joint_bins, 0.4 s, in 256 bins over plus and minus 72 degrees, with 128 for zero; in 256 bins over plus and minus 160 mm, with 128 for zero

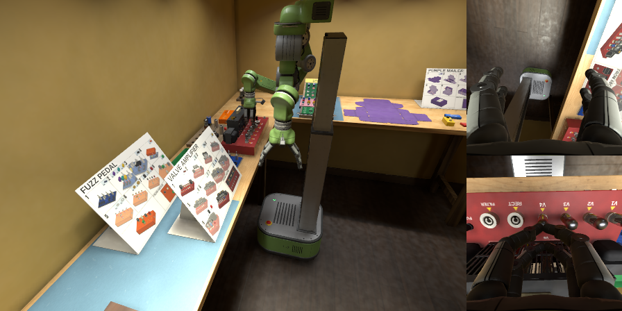R joints -46 -29 56 88 116 153 72, 295 33 131, -1 1 -100, 0 100 1, 0, tips 19 -8 147, 18 5 145, -18 6 147, -18 -6 147. L joints 96 -28 88 54 118 150 -151, 41 573 204, 0 0 -100, 99 12 1, 126, tips 18 74 147, 18 -74 147, -18 -74 147, -18 74 147. Torso joints 840. Base. Camera -44 1382 722, 28 -81 -51, -95 -30 -4

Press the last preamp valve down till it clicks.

128 119 148 122 116 142 116 0 128 128 128 128 128 128 128 128 128 128 128 128 129 127 128 128 128 128 127 255 128 128 128 128 128 128 128 128 128 128 128 128 129 128 128 128
